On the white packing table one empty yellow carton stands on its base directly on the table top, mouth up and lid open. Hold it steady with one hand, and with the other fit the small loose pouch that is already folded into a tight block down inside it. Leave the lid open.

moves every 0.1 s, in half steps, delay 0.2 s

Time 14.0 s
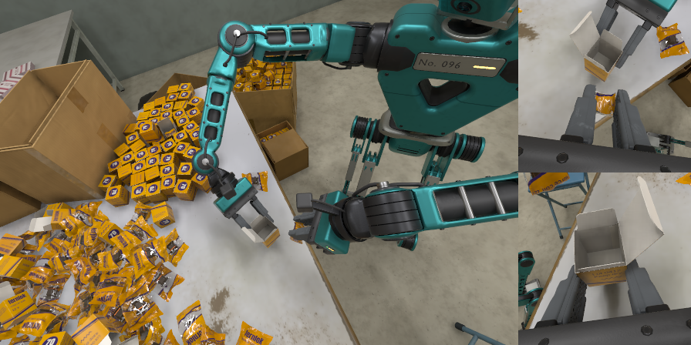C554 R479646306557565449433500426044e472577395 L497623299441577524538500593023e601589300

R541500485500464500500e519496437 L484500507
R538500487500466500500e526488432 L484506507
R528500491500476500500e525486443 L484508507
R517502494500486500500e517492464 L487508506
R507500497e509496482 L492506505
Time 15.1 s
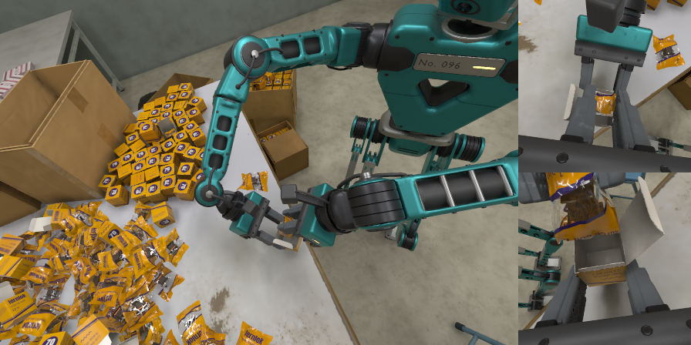C554 R491647302571564471462500407044e479575376 L492623302441577524538500593023e596589305

L498528499
L500528500
L500526500
L500522500
L501518503
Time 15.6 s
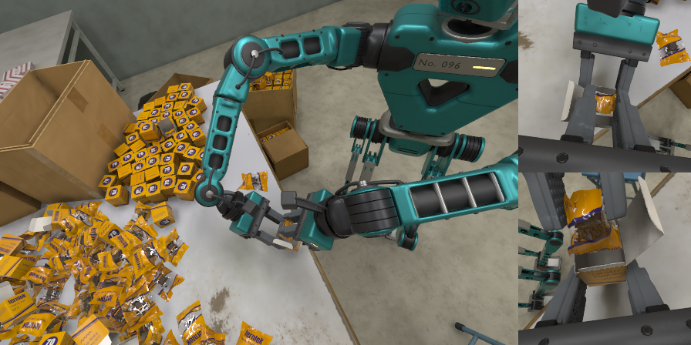C554 R491647302571564471462500407044e479575376 L492629301441577525539500592023e596593305

L502516504
L502512504
L502508504
L502504504
hold
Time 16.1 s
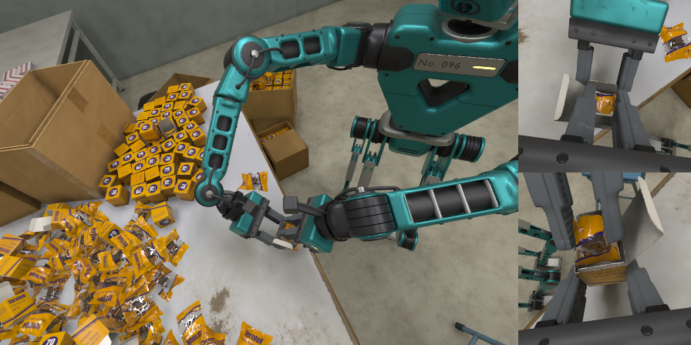C554 R491647302571564471462500407044e479575376 L492633302441577525539500592023e597595304

hold
L500500500500500500519
hold
hold
hold
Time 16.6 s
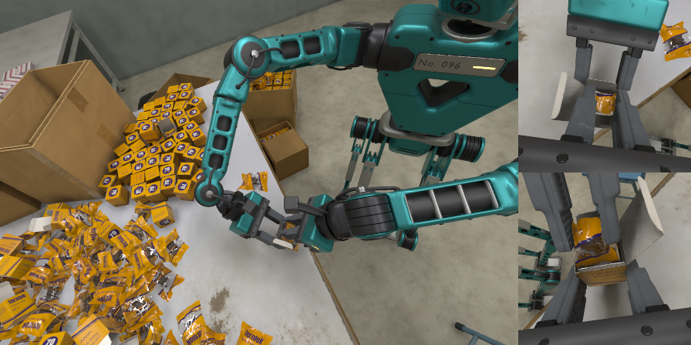C554 R491647302571564471462500407044e479575376 L492634302441577525538500592032e597595304

hold
hold
hold
hold
hold
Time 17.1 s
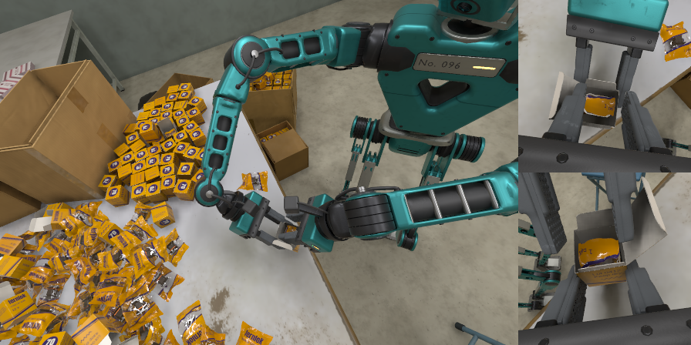C554 R491647302571565471462500407044e479575376 L492634302441577525538500592042e597595304

hold
hold
L503490499
L507478497
L513462494
L520450493
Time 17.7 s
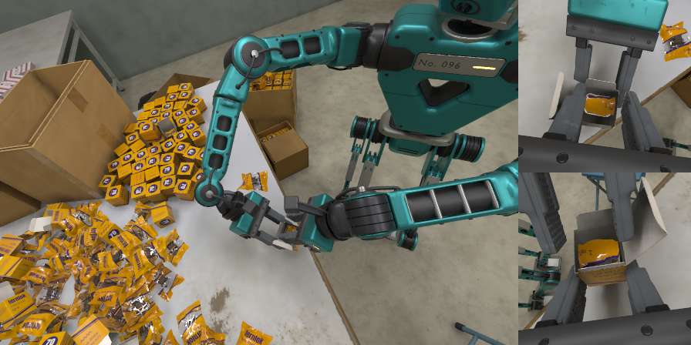C554 R491647302571564471462500407044e479575376 L493632302441577525538500592042e597594303

L531440491
R496500502500504500500 L542436492
R481496505500514500500 L549432492
R463492508500528500500 L552434494
R442488512500546500500 L543450495
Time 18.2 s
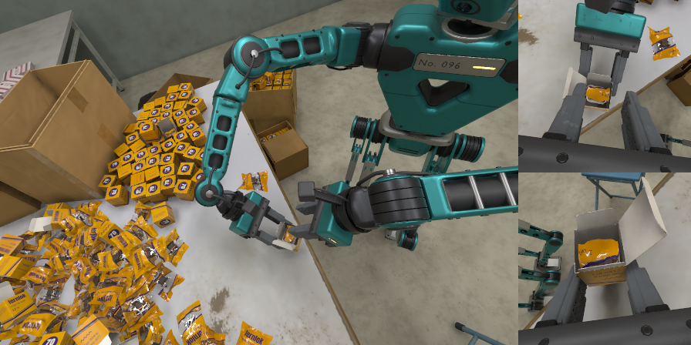C554 R490647303570565469460500408044e478575378 L501617300441577524538500592042e607585297

R424486515498558499500 L527468497
R413486518498562499500 L512484500
R410486519500564500500
R412484520500564500500
R412486522500564500500e503476553
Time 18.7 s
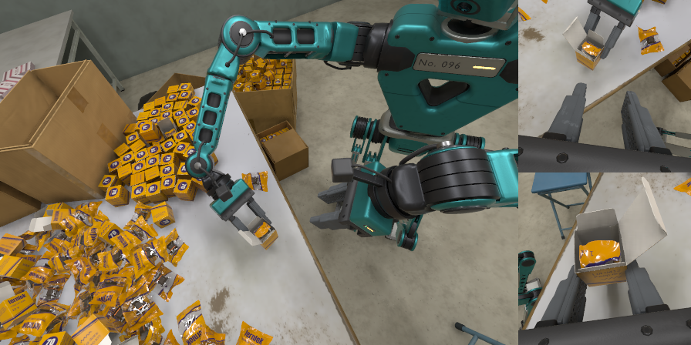C554 R468643307544564437418500443044e474570397 L509607299441577525538500592042e613581294

R417496523499556502500
R425510521501546503500 L501500498
R440532518500528500500
R458548512500514500500
R472550509
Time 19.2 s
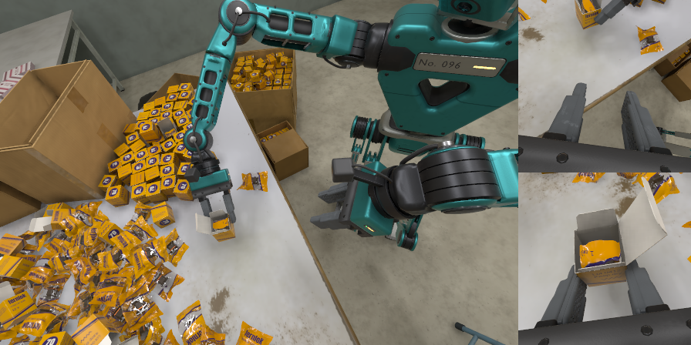C554 R448643312511564424401499485044e473569406 L509607299441577525539500592042e613581294

R483540506
R492530505
R499520502
R500510500
hold
